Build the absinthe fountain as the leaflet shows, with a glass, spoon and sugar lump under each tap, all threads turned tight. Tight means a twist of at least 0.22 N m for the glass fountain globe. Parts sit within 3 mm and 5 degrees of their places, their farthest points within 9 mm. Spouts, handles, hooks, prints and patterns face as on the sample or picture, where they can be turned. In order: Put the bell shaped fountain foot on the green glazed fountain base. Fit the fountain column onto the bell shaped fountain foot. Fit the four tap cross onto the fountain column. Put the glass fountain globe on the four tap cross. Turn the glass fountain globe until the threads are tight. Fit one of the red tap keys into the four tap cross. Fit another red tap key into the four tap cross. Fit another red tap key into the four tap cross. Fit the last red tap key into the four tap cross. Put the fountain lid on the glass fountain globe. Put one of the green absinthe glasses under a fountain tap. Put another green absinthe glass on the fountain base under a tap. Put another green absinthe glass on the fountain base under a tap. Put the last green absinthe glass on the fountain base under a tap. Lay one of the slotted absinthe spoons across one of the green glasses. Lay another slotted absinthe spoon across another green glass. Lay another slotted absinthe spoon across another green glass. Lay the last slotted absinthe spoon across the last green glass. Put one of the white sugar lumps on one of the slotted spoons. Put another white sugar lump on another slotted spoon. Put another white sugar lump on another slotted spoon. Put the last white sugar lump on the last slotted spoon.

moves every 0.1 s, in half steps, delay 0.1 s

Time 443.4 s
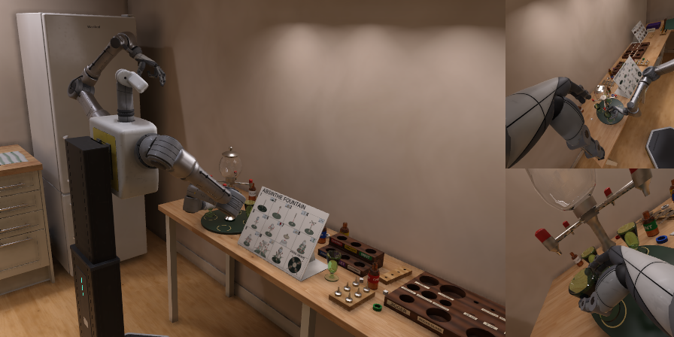C518 R449716795483535592598500518047t513519634i526584636m507581635r489547560e481673678 L376565791503598482401500486099t509506633i526391635m507391635r489456572e288578797

Rt500532491
Rt500532491
Rt500532491
R500498496t500532491
Rt500532491
Rt500532491
Rt500532491
Rt500532491
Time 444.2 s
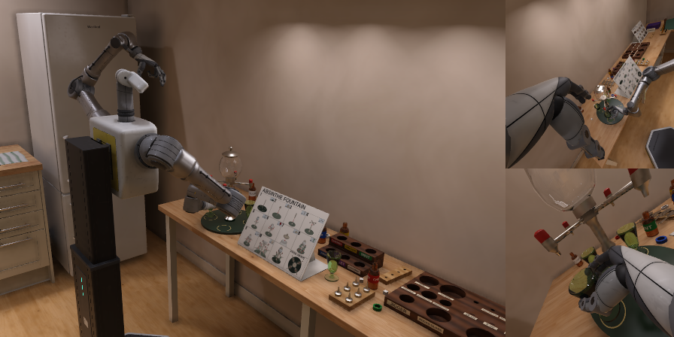C518 R449716794483535592598500518047t513519634i526584636m507581635r489547560e481673677 L376565791503598482401500486099t509506633i526391635m507391635r489456572e288578797

R500502496t500532491
R503510495501500503500t500532491
R503514495t500532491
R502514496t500532491
R499510497t500532491
Rt500532491
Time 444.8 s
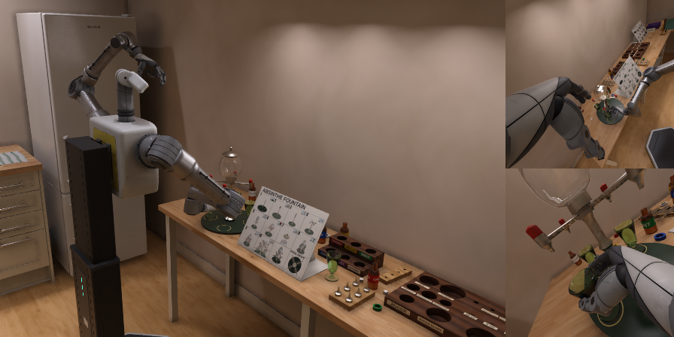C518 R450720794483534592598501518047t513519634i526584636m507581635r489547560e480675676 L376565791503598482401500486099t509506633i526391635m507391635r489456572e288578797

Rt500532491
Rt500532491
Rt500532491
Rt500532491
Rt500532491
Rt499516497i499492499m499492498
Rt500499500i500499500m500499500
Ri500501500m500501500
hold
Rt500501500i500501500m500501500
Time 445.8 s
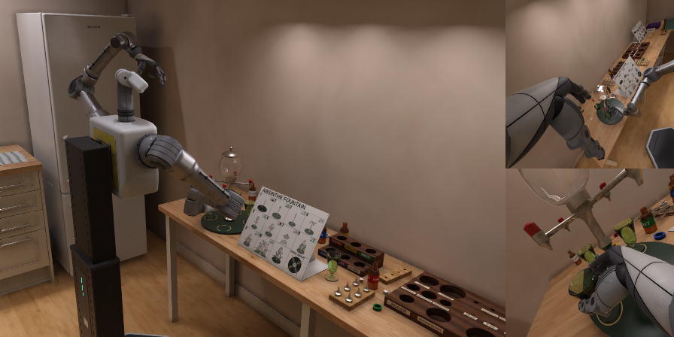C518 R450720794483534592598501518051t513516634i526585636m507582635r489547560e480675676 L376565791503598482401500486099t509506633i526391635m507391635r489456572e288578797

Ri500502500m500501500
Rt499496500i500505500m500505500
Rt499492500i500508500m500508500r500498505
Rt499491500i500508500m500509500
Rt499495500i499504500r500499506
Rt500499500i499500500r500499506
Rr500499505
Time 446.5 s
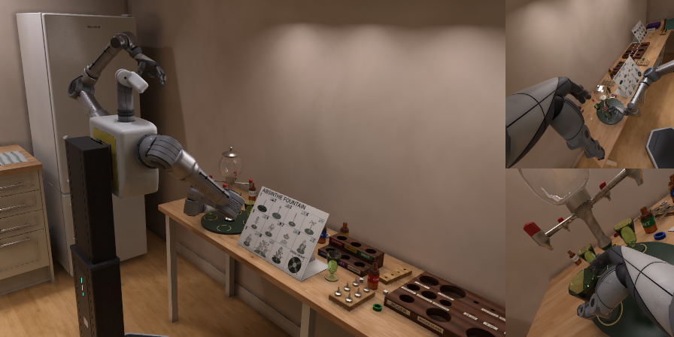C518 R450720794483534592598501518069t512508634i526594636m507592635r489545565e480675676 L376565791503598482401500486099t509506633i526391635m507391635r489456572e288578797

Rr500499504
hold
hold
R502492481
R506486463
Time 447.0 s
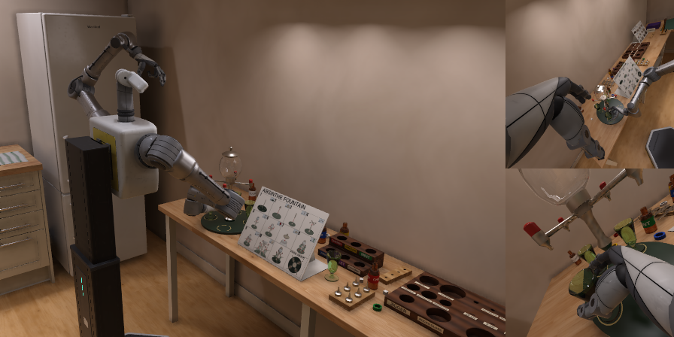C518 R450720794483534592598501518069t512508634i525593636m507593635r489544571e480675676 L376565791503598482401500486099t509506633i526391635m507391635r489456572e288578797

R510480445e532490464
R514474432t500498500i500502500m500503500e538486456
R516476426t499495500i500506500m500506500e536490446
R517482420500502500500t499494500m500506500e532494440
R520488408500504500500e528496429
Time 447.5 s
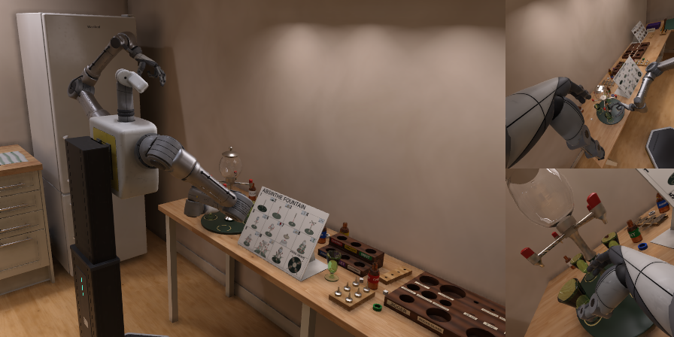C518 R454714775483535592598501517078t511504634i525598636m507598635r489544571e490672662 L376565791503598482401500486099t509506633i526391635m507391635r489456572e288578797

R525496397503506499500e527498418
R528500392503508499500e523498412
R526500391500508500500e518494409
R527500389500508500500e514490407
R529500390502508501500e512486407
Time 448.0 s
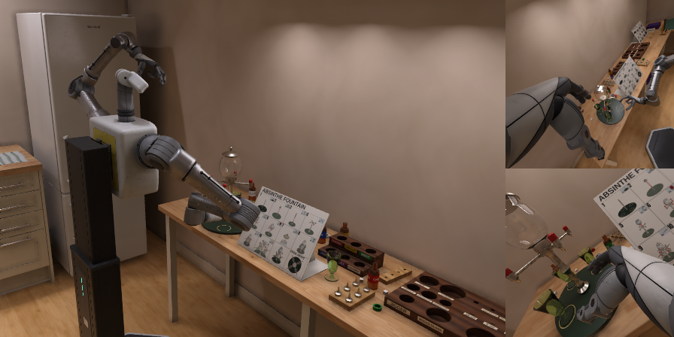C518 R460714749489535593599501512081t511502634i525599636m507599635r489544571e495671642 L376565791503598482401500486099t509506633i526391635m507391635r489456572e288578797

R528502392503508499500e510482406
R528502392503508499500e506476406
R529502390502508501500e503472407
R529502390500508500500
R528500392501508498500
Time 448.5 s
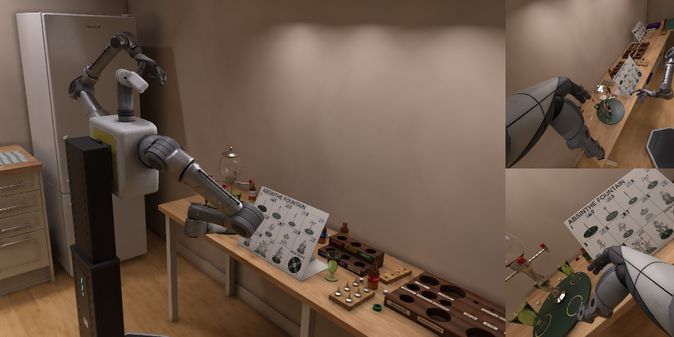C518 R468715720496535594600501504081t511502634i525599636m507599635r489544571e498665617 L376566791503598482401500486099t509506633i526391635m507391635r489456572e288578797

R528500392503508499500
R530502393502508501500e491454419
R531502393500508500500e492448426
R540502399500510500500e490444430
R549500404500510500500e492440437
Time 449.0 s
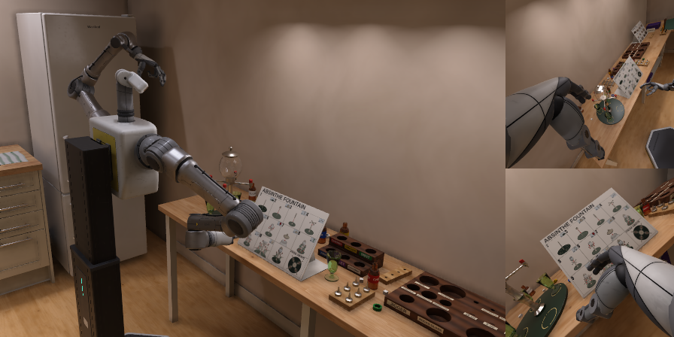C518 R477715691503535594600501497081t511502634i525599636m507599635r489544571e496653592 L376565790503598482401500486099t509506633i526391635m507391635r489456572e288578797

R561502409500510500500e494438447
R571502416501510498500e497440459
R582500427501508498500
R589500440500508500500
R596500449500510500500
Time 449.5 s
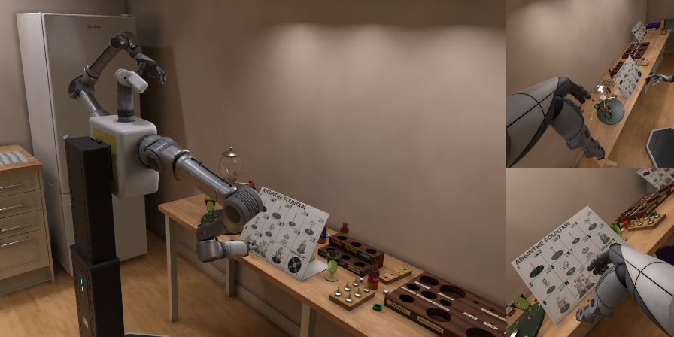C518 R497715668510534593599500489081t511502634i525599636m507599635r489544571e495636579 L376565790503598482401500486099t509506633i526391635m507391635r489456572e288578797

R600500456500510500500
R600500460500508500500
R601500463498508499500e509472504
R601500463498510499500e510476507
R601500463500510500500e509484509
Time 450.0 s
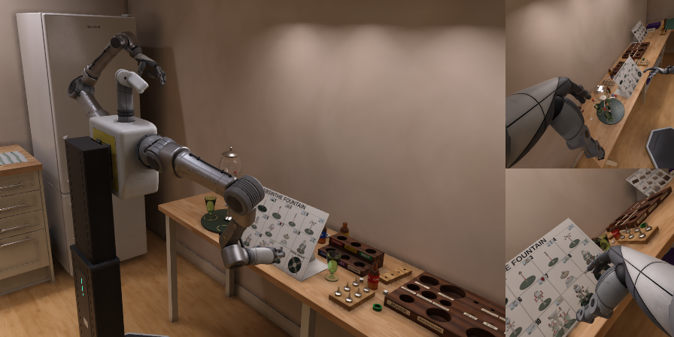C518 R525716657517534592598500482081t511502634i525599636m507599635r489544571e496625576 L376565790503598482401500486099t509506633i526391635m507391635r489456572e288578797

R602500461498510499500e507490508
R602500461498510499500
R601498463498510499500
R600500464500510500500
R600500464500510500500
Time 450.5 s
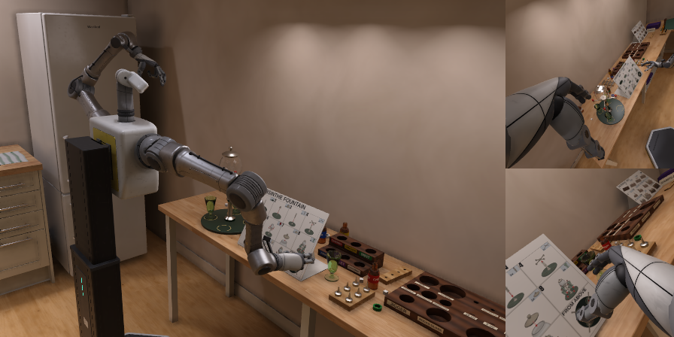C518 R556716646525534591596501473081t511502634i525599636m507599635r489544571e498623578 L377565790503598482401500486099t509506633i526391635m507391635r489456572e288578797

R598500464498508499500
R593500466498508499500
R582500470498508499500e513518524
R561498477498508499500
R537500486
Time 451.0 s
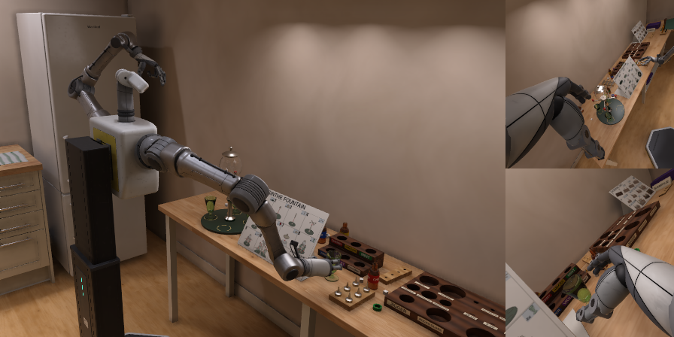C518 R579716638530534589595500468081t511502634i525599636m507599635r489544571e500627582 L377565790503598482401500486099t509506633i526391635m507391635r489456572e288578797

R516500494
hold
hold
hold
hold
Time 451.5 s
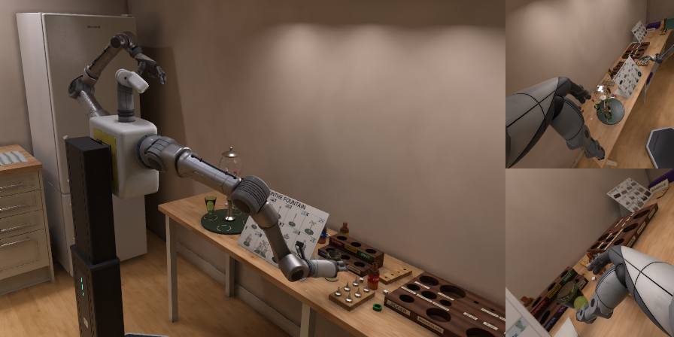C518 R583717636531534588594500466081t511502634i525599636m507599635r489544571e500628584 L377565790503598482401500486099t509506633i526391635m507391635r489456572e288578797

hold
hold
R497498501
R497498503
hold
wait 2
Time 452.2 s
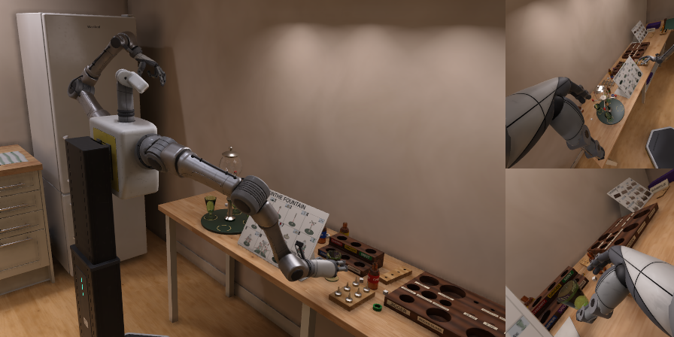C518 R582717637532534588594500466081t511502634i525599636m507599635r489544571e500628584 L377565790503598482401500486099t509506633i526391635m507391635r489456572e288578797

R503502512
R506508529
R512514545501500498500
R517516554
R516518551
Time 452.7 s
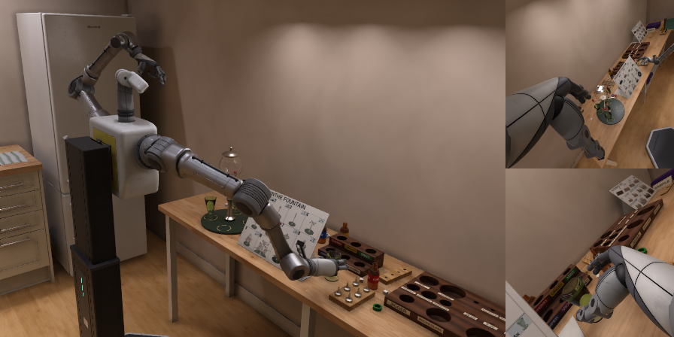C518 R585720646531534589594500467081t511502634i525599636m507599635r489544571e502633589 L377565790503598482401500486099t509506633i526391635m507391635r489456572e288578797

R513514543
R509510533
R506506520
R502502510
hold
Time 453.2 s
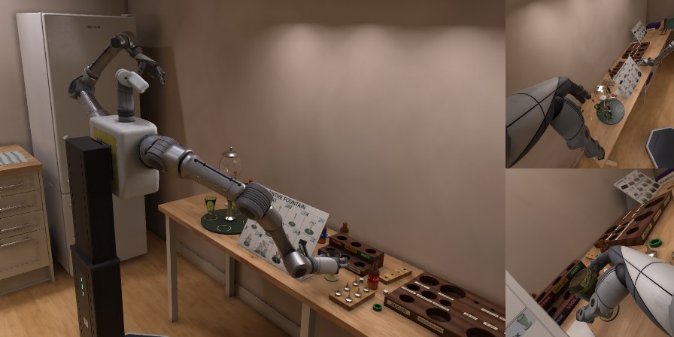C518 R588723654532534589594499467081t511502634i525599636m507599635r489544571e504638594 L377565790503598482401500486099t509506633i526391635m507391635r489456572e288578797

hold
Rt500501500m499498500
Rt501504500i500497500m499495500
Rm500495500
Rt501504500i500497500m500495500
Rt501504500i500497500m500495500
Rt501504500i500497500m500495500
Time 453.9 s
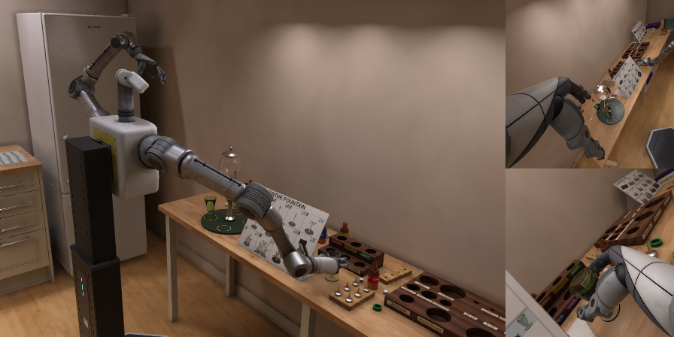C518 R588723654532534589594499466072t511506634i525596636m507593635r489544571e504638594 L377565790503598482401500486099t509506633i526391635m507391635r489456572e288578797

Rt501504500i500497500m500495500
Rt501504500i500496500m500495500
Rt501504500m500495500
Rt501504500i500496500m500495500
Rt501504500i500496500m500495500
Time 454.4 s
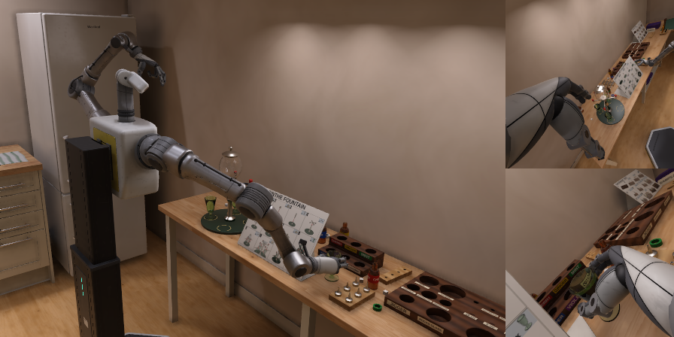C518 R588723654532534589594499466059t512513634i525591636m507585635r489544571e504638594 L377565790503598482401500486099t509506633i526391635m507391635r489456572e288578797

Rt501504500i500496500m500499500
Rt501504500i500496500m500501500
Rt501504500i500495500
Rt500499500i501500500
Rt500510499i500495499m500493499r500500499
Rt502523496i499489498m500488497r500500497
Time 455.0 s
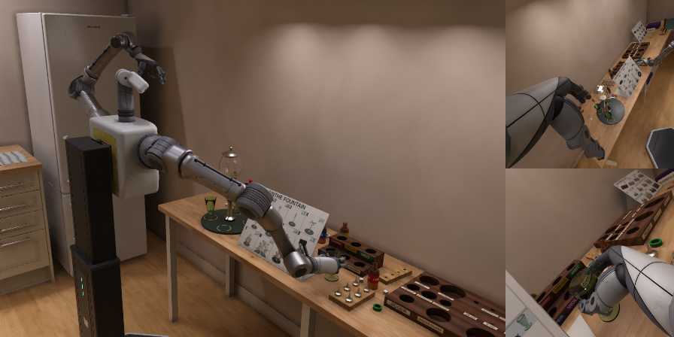C518 R588723654532534589594500466051t513517634i526586636m507583635r489544571e504638594 L377565790503598482401500486099t509506633i526391635m507391635r489456572e288578797

Rt503532492i498484497m500484495
Rt502531492r500500497
Rt503532492i499483498m499484496r500500497
Rt503531492r500500497
Rt502531492r500500497
